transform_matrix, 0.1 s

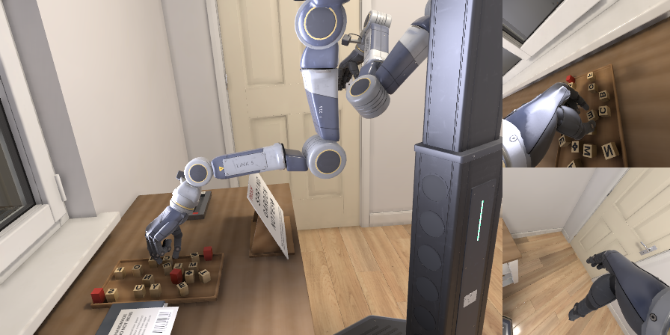R 422 -165 335, 0 0 -100, 100 0 0, 96, tips 15 -12 123, 21 106 124, 4 106 125, -13 107 122, -28 104 102. L 228 601 50, 0 0 -100, -8 -100 0, 13, tips 15 -27 124, 15 -67 126, 6 -44 74, -10 -40 66, -21 -39 60. Base. Camera -587 724 550, 85 -40 -34, -46 -88 -10
right matrix: 0.000 1.000 -0.002 0.422 1.000 0.000 -0.002 -0.165 -0.002 -0.002 -1.000 0.335; gripper: 0.096; thumb: 0.015 -0.012 0.123; index: 0.021 0.106 0.124; middle: 0.004 0.106 0.125; ring: -0.013 0.107 0.122; little: -0.028 0.104 0.102
left matrix: 0.997 -0.082 0.001 0.228 -0.082 -0.997 -0.002 0.601 0.001 0.002 -1.000 0.050; gripper: 0.013; thumb: 0.015 -0.027 0.124; index: 0.015 -0.067 0.126; middle: 0.006 -0.044 0.074; ring: -0.010 -0.040 0.066; little: -0.021 -0.039 0.060
base: 0.000 0.000 0.000

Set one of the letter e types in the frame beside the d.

right matrix: 0.000 1.000 -0.001 0.422 1.000 0.000 -0.002 -0.165 -0.002 -0.001 -1.000 0.335
left matrix: 0.997 -0.082 0.001 0.227 -0.082 -0.997 -0.003 0.605 0.001 0.003 -1.000 0.048; middle: 0.007 -0.044 0.074
